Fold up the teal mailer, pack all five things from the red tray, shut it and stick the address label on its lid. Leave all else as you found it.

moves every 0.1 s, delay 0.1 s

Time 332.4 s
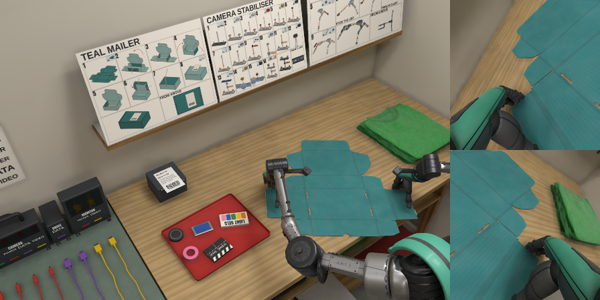C542 R660786511501598480493520598096t515488623i521606624m505606626r487607622l472604602e745747488 L543787511498598480493480402096t515512623i521394624m504393625r487393622l472396602e552743416

R505501505499493500500 L506501476499493499500m500502500
R505501505499493500500m499501500 L506501477499493500500
R504501506499493500500 L506501477499493500500
R503501506499493500500m499503499 L506501477499493499500
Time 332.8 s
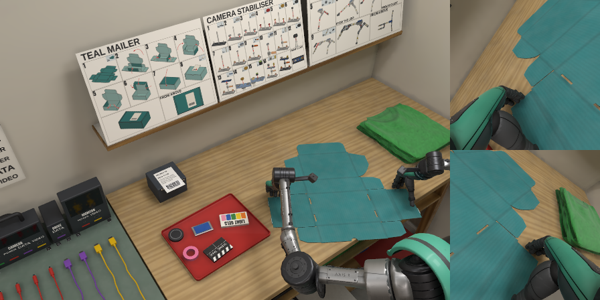C542 R662786513503598480483521596096t515488623i521606624m505602626r487607622l472604602e749743487 L546787500500598480504480402096t515512623i521394624m504394625r487393622l472396602e548746405

R503501505500493500500m499505499 L507501477499493499500
R503501505500493500500m499506499 L507501477499493499500
R502500505499494500500 L507501479499494499500
R501500505499494500500m500505500 L507501480499494500500
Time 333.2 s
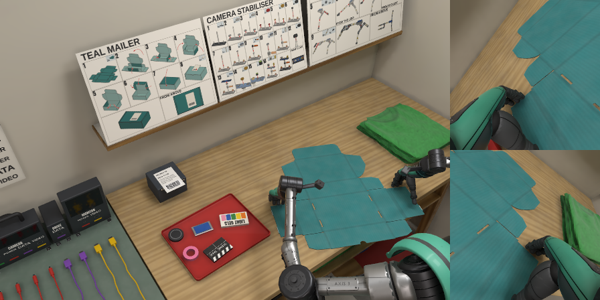C542 R663786515505598480473521594096t515488623i521606624m504605625r487607622l472604602e751742486 L549787490503598480514480403096t515512623i521394624m504394625r487393622l472396602e545746394

R501501504500494500500 L507501481499494500500
R501501504500495500500 L506501482499495499500
R501501502499497500500m500503499 L504501489499497499500
R500501501
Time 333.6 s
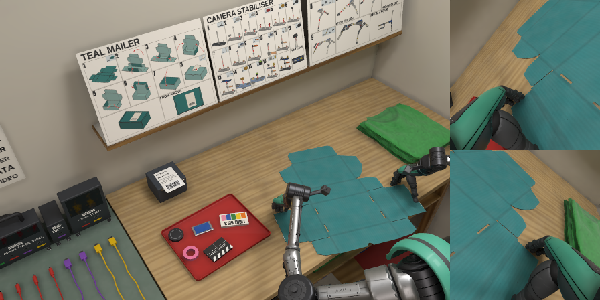C542 R664786517507598481465521591096t515488623i521606624m504607626r487607622l472604602e752741486 L552787483504598481522480404096t515512623i521394624m504393625r487393622l472396602e543744386

hold
R500501501500500500500
R500501500m500502500
hold
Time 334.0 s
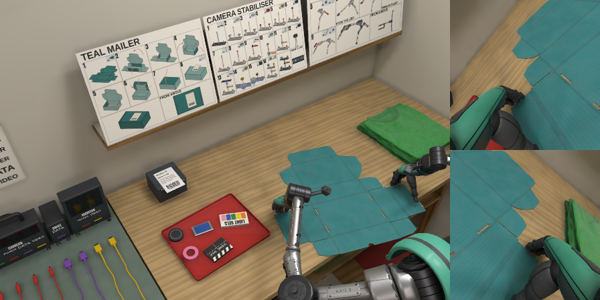C542 R664786517507598481465521591096t515488623i521606624m504608625r487607622l472604602e753741486 L552786482504598480522480405096t515512623i521394624m504394625r487393622l472396602e543744385

R499501500m500501500 L499501500m501502501
R497501501m501500500 L497501501 B499498500
R495501502 L494501502 B496496500
R492501503m501500500 L493501503 B494494500
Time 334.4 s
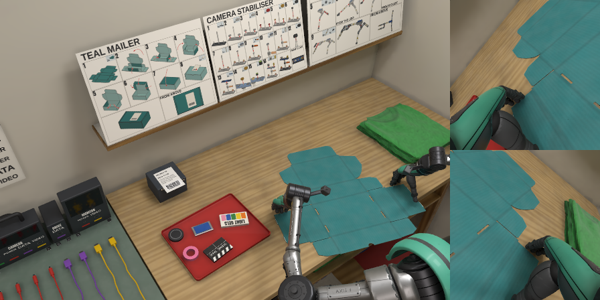C542 R663786517507598481465521591096t515488623i521606624m504607625r487607622l472604602e752741486 L552786483505598480522480405096t515512623i521394624m505394625r487393622l472396602e544744385

R490500502 L491501503m499501501 B492493500
R488500503m500500501 L488502505m499501501 B491491500
R487500504 L487502505 B491490500
R487501504m500498501 L487502504 B491491500
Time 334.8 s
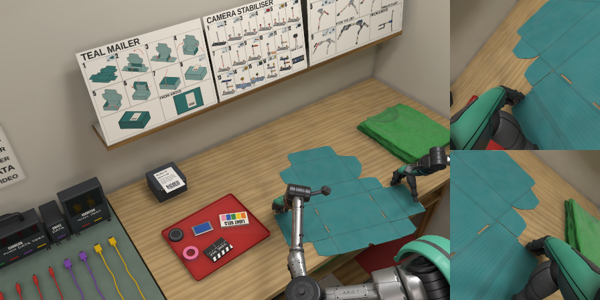C542 R664786517507598481465521591096t515488623i521606624m504608625r487607622l472604602e752743486 L552786482505598481522480405096t515512623i521394624m504394626r487393622l472396602e548744385

R488501505 L488502504 B491492500
R490501503 L490502503 B492493500
R493501502 L492502502m500501500 B495494500
R496501501m501498501 B497497500
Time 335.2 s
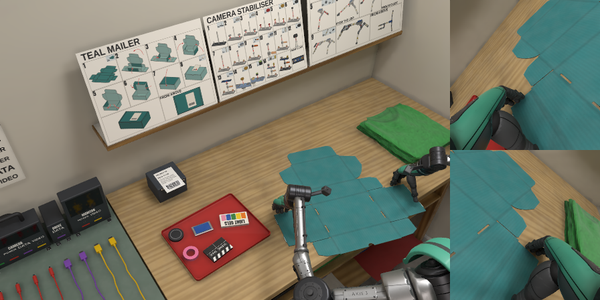C542 R664786517507598481465521591096t515488623i521606624m504608625r487607622l472604602e752745487 L552786482505598481522480404096t515512623i521394624m504393626r487393622l472396602e553744384

L498502502
Rm500498500
hold
Lm500501500
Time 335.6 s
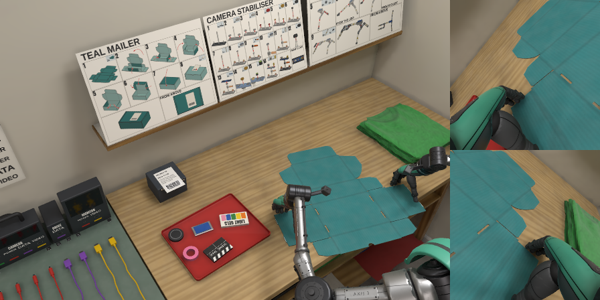C542 R663786517507598481465520591096t515488623i521606624m504606626r487607622l472604602e752745487 L552786482505598480522480405096t515512623i521394624m504394625r487393622l472396602e554744385

hold
hold
R501500497500501500500 L499501500500501500500
R502500496 L499501499499501500500
R501500499500498499500 L503501490499498500500
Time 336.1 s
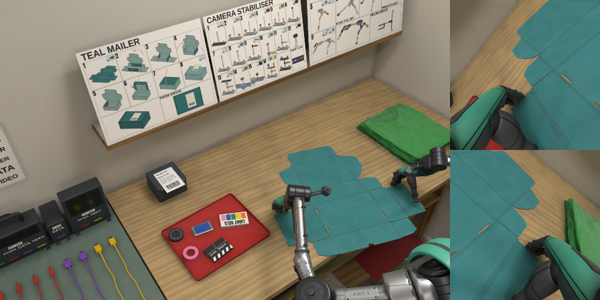C542 R664786516507598481466520592096t515488623i521606624m504606625r487607622l472604602e752745487 L552787482504598481521480404096t515512623i521394624m504394625r487393622l472396602e554744384

R500500503500495499500 L507501481499494500500
R500500505500493500500 L509501476499493500500
R499500505500492500500m500501500 L510501475499493499500
R499500505500492500500m500502500 L511501476499492499500
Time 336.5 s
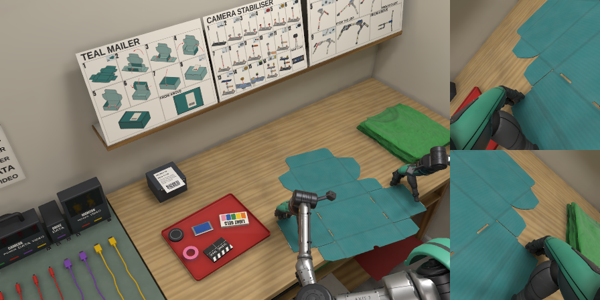C542 R664786517509598482458520589096t515488623i521606624m504604625r487607622l472604602e753745486 L555786474505598481529480406096t515512623i521394624m504393625r487393622l472396602e553742378

R498500505500492500500 L511502476499492499500
R498500505500493500500 L511502476499492500500
R498500504499493500500m500502500 L511501477499493500500m500502501
R498500504500493500500 L510501480499494499500
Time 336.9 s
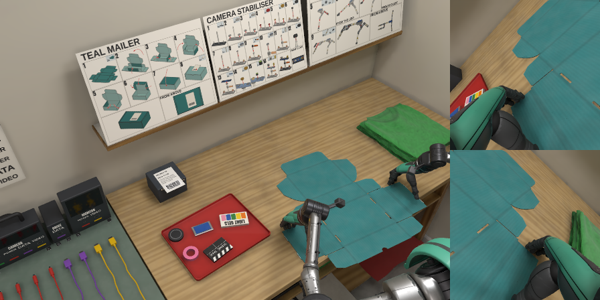C542 R663786519511598483449521583096t515488623i521606624m504605625r487607622l472604602e753744487 L560787464507598482540480410096t515512623i521394624m504393625r487393622l472396602e552737368

R497501503500494500500m500503500 L509501483499494499500
R497501503500495500500 L508502485499494499500
R498501502500496500500 L508502486499495499500m500503501
R498501501499497500500 L505502491
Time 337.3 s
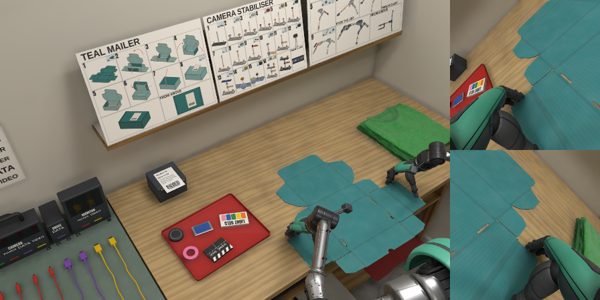C542 R662786521512598484442520579096t515488623i521606624m504606626r487607622l472604602e753744487 L564786457509598483547481414096t515512623i521394624m504392625r487393622l472396602e552731361

R499501501499499500500
L500502499
R500501500 Lm499504501
R500498499m500503499 L499499500
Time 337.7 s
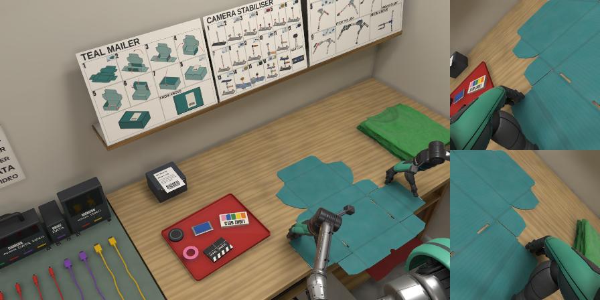C542 R662786521513598484440520578096t515488623i521606624m504606626r487607622l472604602e752744487 L565786456509598483548481415096t515512623i521394624m504392625r487393622l472396602e552729360

R498485498 L495485503501503499500
R495472497500501500500m500501500 L490471507503507499500
R488474487502500501500m500499500 L485474508506512499500m500499499
R482484477503499502500m500498500 L483486508509516499500m501498499
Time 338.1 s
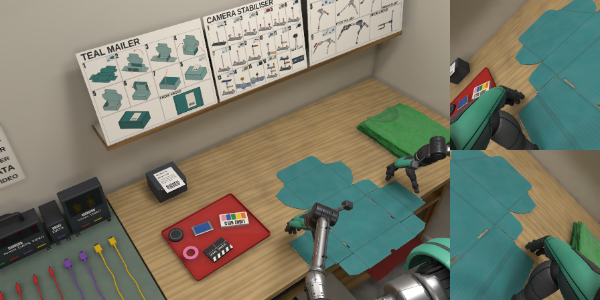C542 R661778520512598484441520578096t515488623i521606624m504608625r487607622l472604602e751743488 L562779458509598485542483411096t515512623i521394624m503396626r487393622l472396602e552727359

R478494472503498503500m500498500 L481495508511518499500
R476499471503498503500 L480498508511518499500
R476501471503498503500e484505504 L480500507511518499500m500499500
R477502471503498503500 L480501507511517499500
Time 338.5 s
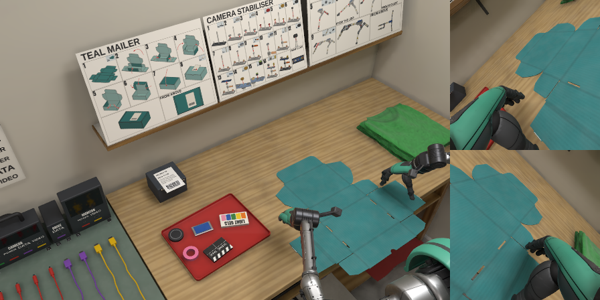C542 R651776508508599489438514577096t515488623i521606624m504606625r487607622l472604602e746745490 L554777461508600497516496401096t515512623i521394624m504394625r487393622l472396602e553720355

R477502471503498503500 L481502507512517499500
R476502470503497503500 L481502507512517499500
R476502470503497503500 L480502507511517500500
R477502471503498503500 L481502507511518500500
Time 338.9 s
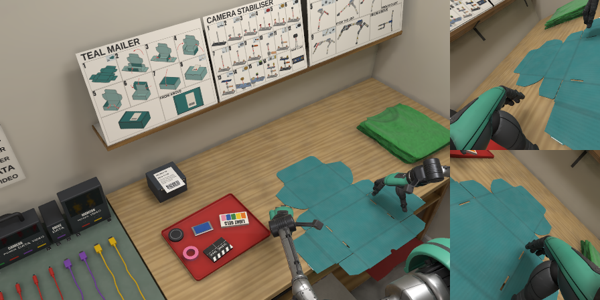C542 R640777496504600494435507575096t515488623i521606624m504606625r487607622l472604602e738748491 L546777465511599512491513401096t515512623i521394624m504394625r487393622l472396602e553720354

R477502471503498503500 L481502507511518499500
R476502471503497503500 L481502507511518499500
R476502471503497503500e473505499 L481502507511518500500
R477502471503498503500 L480502507511518500500
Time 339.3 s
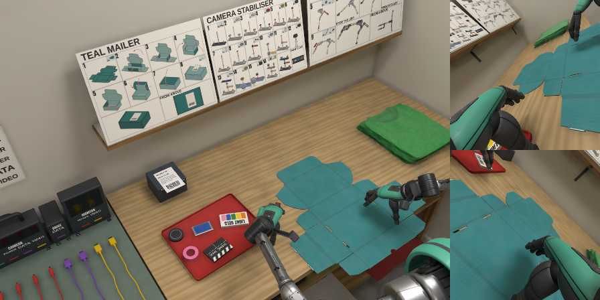C542 R630778483500600499432501573096t515488623i521606624m504606625r487607622l472604602e727752490 L538778469517595524466529411096t515512623i521394624m504394625r487393622l472396602e552730360

R477501471503498503500 L480502507511517500500
R478502473503498502500 L483502507510516499500
R487501483502498501500 L490502505506510500500
R496500494
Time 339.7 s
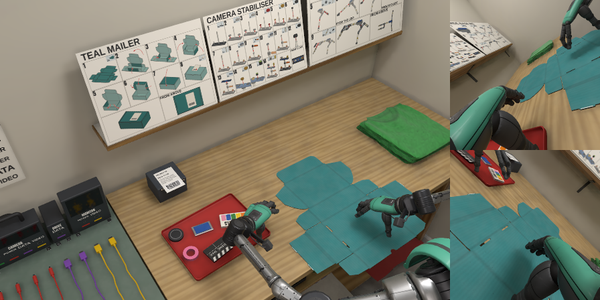C542 R620779472497600504430495571096t515488623i521606624m504606625r487607622l472604602e714755489 L530779472526590534446543427096t515512623i521394624m504394625r487393622l472396602e553742373

R501499499500500501500
R501500500 L501499499499500500500
hold
hold
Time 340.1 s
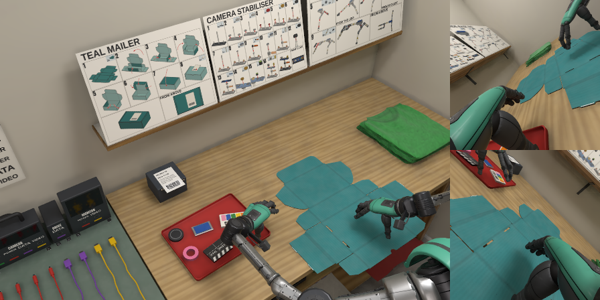C542 R620779471496600504430494571096t515488623i521606624m504606625r487607622l472604602e713755488 L530779472526591534445542428096t515512623i521394624m504394625r487393622l472396602e553743376

hold
hold
Lt505497501i500498499m500499500
Lt533476502i501491496m500492499r500497499
Lt557446489i503474485m500478495r499488496l498496497
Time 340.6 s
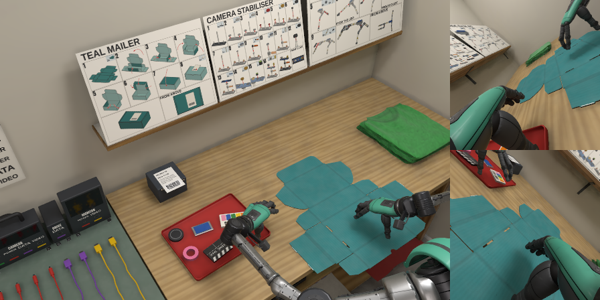C542 R620779472496600504430494571096t515488623i521606624m504606625r487607622l472604602e713755488 L530779472526591533445542428096t516512623i521394624m504394625r487393622l472396602e553743376

Lt554419469i505465476m500465486r497475488l494493495
Lt518410453i505471477m500468483r496472484l491487489
Lt488432461i503483484m500479486r496480486l490484486
Li501495494m500489491r498489491l493488489
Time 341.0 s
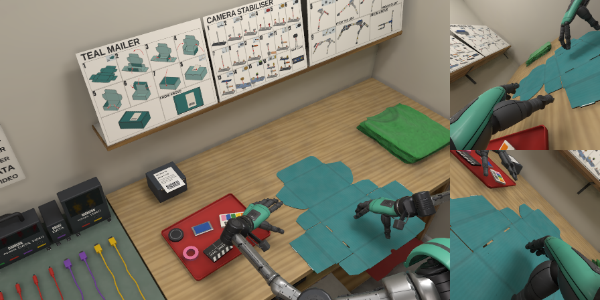C542 R620779472496600504430494571096t515488623i521606624m504606625r487607622l472604602e713755488 L530779472526591533445542428058t581435597i525362604m504360614r485370611l467391599e553742376

Lt485487494i500497496m500494495r499493493
Lt492495498i500499498m500495495r499494493l499497497
R500502500 L501505501i500499499l500500499
R501508499 L503515501500501500500t497498499e501502502
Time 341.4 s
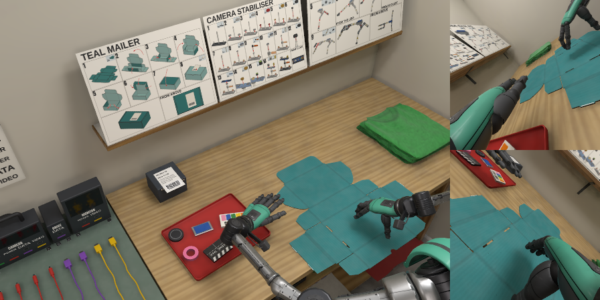C542 R620779472496600504430494571096t515488623i521606624m504606625r487607622l472604602e713755488 L530779472526591533445542428030t559398575i526357597m504349604r483357600l461379588e553742376

R501512499 L504522502r500499499
R501513500501500501500 L504523503501501500500l499496495
R501514500 L504524502
R501513499500499501500 L504524502500501500500t501500500
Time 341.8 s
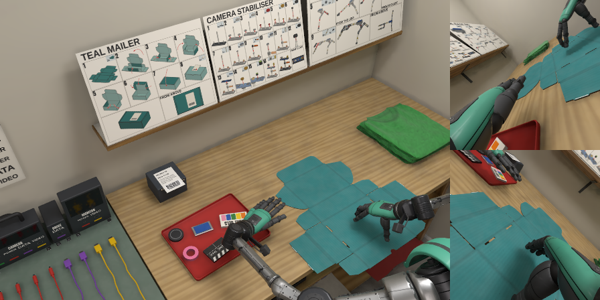C542 R620783471496600505430494571096t515488623i521606624m504606625r487607622l472604602e715757488 L532787473526590533444543429030t556396574i526356597m504347602r482355597l461382591e554745378

R501510498502499502500 L504519502
R501506498507500505500 L502509501500501501500
R502503497510500507500e505501500
R502502496511500507500 Lt498499500
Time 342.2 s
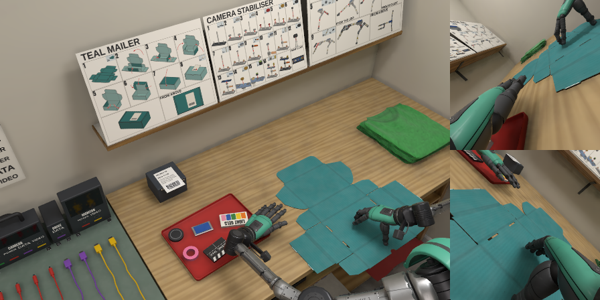C542 R620788471492599509430488570096t515488623i521606624m504606625r487607622l472604602e717759487 L533795474527591533443542430030t557397574i526356597m504347602r482355597l461380588e555748380

R502502497511500507500
R502502497510500507500
R502503497510500508500 Lt501500500
R502503498511500508500
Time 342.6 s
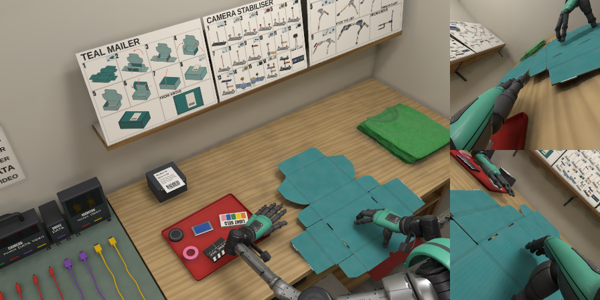C542 R621788470482595525432470566096t515488623i521606624m504606625r487607622l472604602e719760486 L533795474526591533443542430030t556396574i526356597m504347602r482355597l461379588e555748380

R502502498509500506500
Lt499500500
L507501505
L519505515t498499500
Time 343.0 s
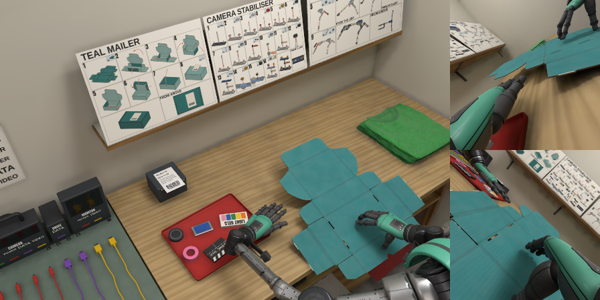C542 R621789470474590536435456562096t515487623i521606624m504606625r487607622l472604602e721761485 L533795474526591533443542430030t558397574i526356597m504347602r482355597l461379588e555748380

Rt501501500 L528508522t499499500
L531508524t499499500
L532507524t499500500e504505506
L532506523e503505507
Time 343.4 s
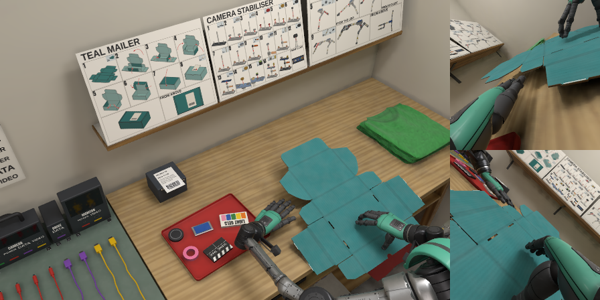C542 R621789470474590536435457562096t515487623i521606624m504606625r487607622l472604602e721761485 L543798482526591533443542430030t556396574i526356597m504347602r482355597l461379588e557751382

L532505522t497499500e504506508
L532506522t499500500e505508509
Rt500502501 L525504517
L512502508
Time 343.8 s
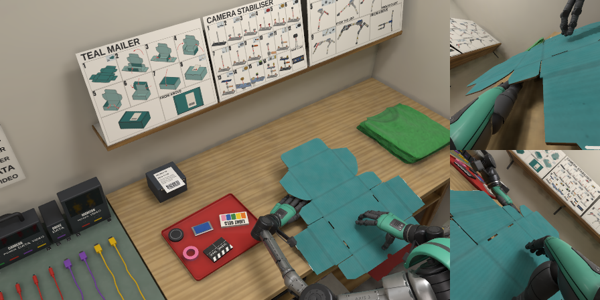C542 R621789470474590536435457562096t515487622i521606624m504606625r487607622l472604602e721761485 L557800492526591533443542430029t554396574i526356597m504347602r482355597l461379588e559754385

Rt500502500 Lt501500500
hold
hold
R499499501495500497500t500501500
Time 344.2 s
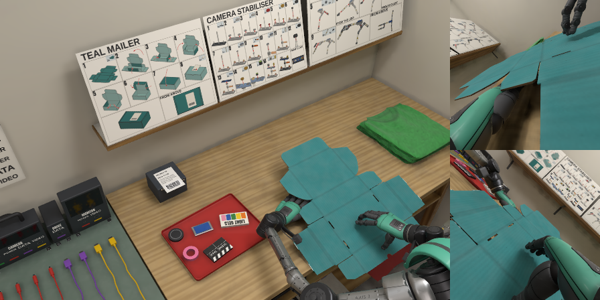C542 R621789470474590536435457562096t515489623i521606624m504606625r487607622l472604602e721761485 L560801494526591533443542430030t556396574i526356597m504347602r482355597l461379588e559754386

R498498503491500494500t500502501
R498497503489500493500t500501501e494494504 L500500500
R498497503489500492500t500499500
R498497503489500492500t500498500 Lm501500500
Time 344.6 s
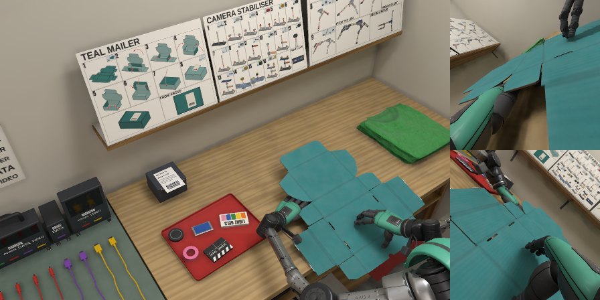C542 R621789471481595525432469566096t515490623i521606624m504606625r487607622l472604602e720760486 L560801494526591533443542430030t556396574i526356597m504347602r482355597l461379588e559755386

R498497503489500492500
R498498503489500492500
R498500503489500492500
R498504502489500492500 Li500499499l500501501
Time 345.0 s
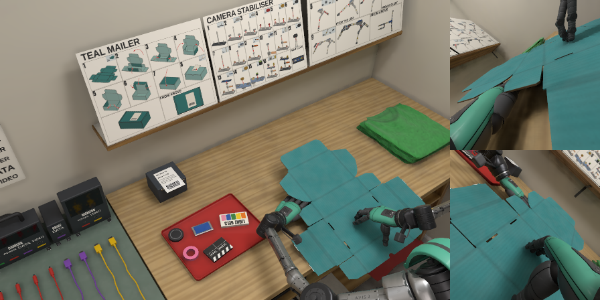C542 R620788471493599509430488570096t515488623i521606624m504606625r487607622l472604602e717758487 L560801494526591533443542430029t556396574i526356597m505347602r482355597l461379588e559755386

R499509502490500491500 L501498502500501499500l499498497
R500510501493500493500 L507492511498504497500i501499499
Rm501500502 L514484521496508495500t501500499i501500499
Rm503499503 L518480527495510495500t501499498
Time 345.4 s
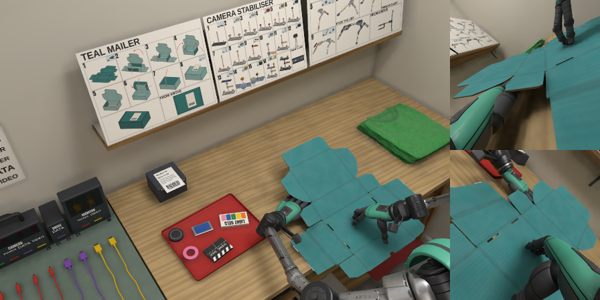C542 R619787471501600499429502571096t515488623i521606624m502607623r487607622l472604602e714757487 L561801495528591531442542431031t555397576i527356597m505347602r482355597l460380589e560755389

L518479527495510495500t501499497
Rm503498503 L518478524496509496500i500498497l500498497
Rm503498503 L518477518497508498500t502499497
L515475502500505504500
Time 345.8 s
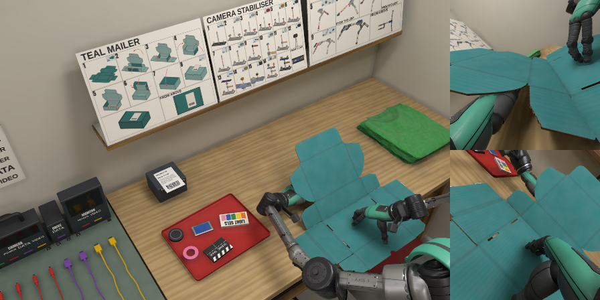C542 R620788472501600498429502571096t515488623i521606624m503608625r487607622l472604602e714758487 L569793505539590521435542437028t553396575i527358599m505347602r482355597l460379588e564752406

Rm502497502 L512474486504502510500e483494469
L513477475507500512500t504501498e479494454
L515481471508501512500e483493453
L516486470509502513500t505501499e486491455
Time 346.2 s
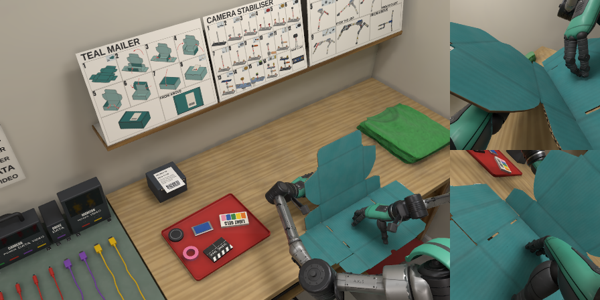C542 R620788472502600498430503571096t515488623i521606624m504608626r487607622l472604602e714758487 L574783502528593523428537441027t553395574i527358599m505347602r482355597l461380588e559749398

L517491470510502514500t503501499
Rm502496501 L519498470510503515500
L518502472510504514500t504501500
L512502483507503508500t504501500
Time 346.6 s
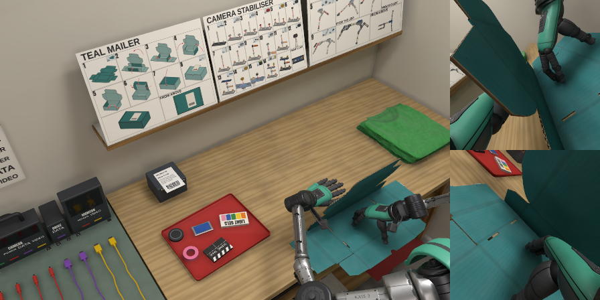C542 R620788472502600498430503571096t515488623i521606624m504608626r487607622l472604602e714758487 L581779489509593535420528447027t553395573i527358599m505347602r482355597l461380588e553744379

L504501494t505502501
Rm502495501 L500501500500501500500t505502501
hold
Rm502495501
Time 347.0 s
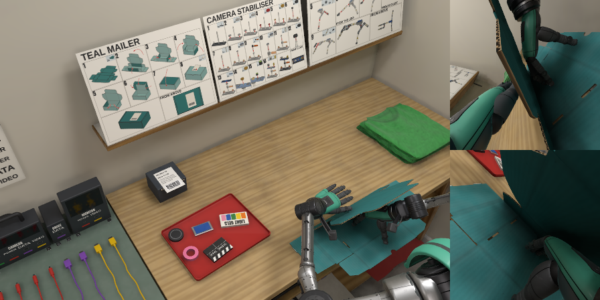C542 R620788472502600498430503571096t515488623i521606624m504608625r487607622l472604602e714758487 L584779485503591541417525450028t555395573i527358599m505347602r482355597l461380588e553742373

Rm502494502 Lt505503501
L497500501499500499500t504502501
L485499508496499494500
L471499516492498488500t503502500
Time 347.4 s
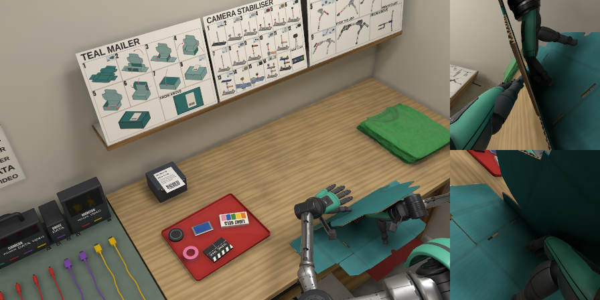C542 R620788472502600498430503571096t515488623i521606624m504608625r487607622l472604602e714758487 L583780485504592540417525450030t558397574i527358599m505347602r482355597l461379588e553742374

Rm502493502 L462502517490498485500t501501500
L458505514491498486500t499500500
Rm502493502 L457508508492499488500t498499500
L457510501493499489500t496498500
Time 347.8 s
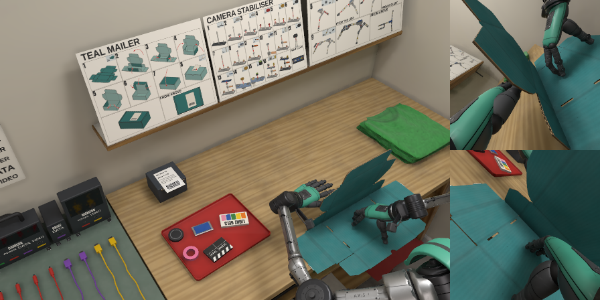C542 R620788472502600498430503571096t515488623i521606624m504607625r487607622l472604602e714758487 L569780491521594528424534444030t558398574i527358599m505347602r482355597l461379588e555746385

L458510493495498491500e502496519
Rm502493502 L459509486496498494500t500499500
L462507480497498495500
Rm502493501 L465506475498498496500t501500500
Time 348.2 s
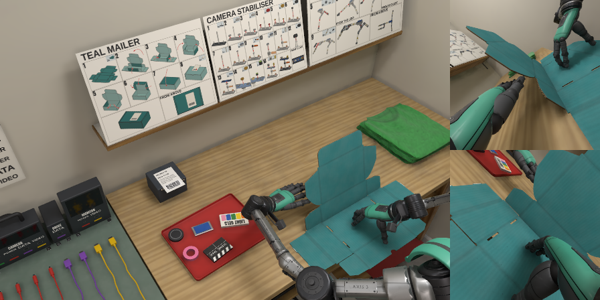C542 R620788472502600498430503571096t515488623i521606624m504607625r487607622l472604602e714757487 L552784488534592522431540440029t555396575i527358599m505347602r482355597l461379588e556746394

Rm502492501 L465504473498497497500t501500500
R501505498 L468504471498496497500
R501501498 L480500467500493500500t501500500
R501495498 L494496463502490503500t499500500e491494435
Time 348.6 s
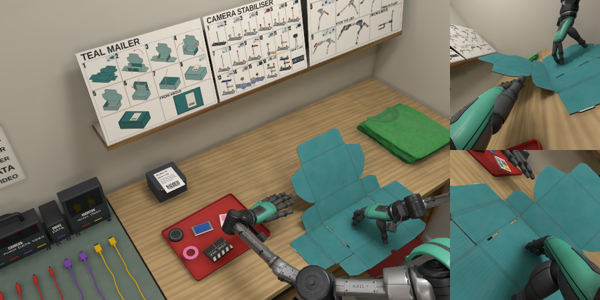C542 R620788472502600498430503571096t515488623i521606624m504607625r487607622l472604602e714757487 L537786477539590521436543436029t557396574i527358599m505347602r482355597l461379588e556744393

R501490497m501493502 L502492460503488504500e493482424
R501487499500500499500m499500500 L504491460504487504500t499500500e497467429
R500487500m498505499 L505491461504488504500t499499500l500501500
R500488501m498506499 L505492465503489504500t498499500
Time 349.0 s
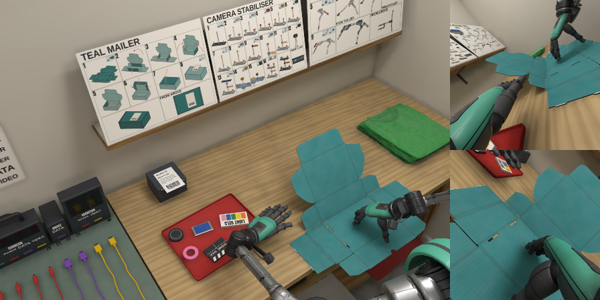C542 R620785471504600496429505571096t515488623i521606624m506600627r487607622l472604602e713756488 L536784460529591531445542427029t557397574i527358599m505347602r482355597l461379588e553737364

R500493500m499505499 L504496479502493502500t499500500l499498497
R500497500 Ll499496495
R500500501 Lt501500500
hold
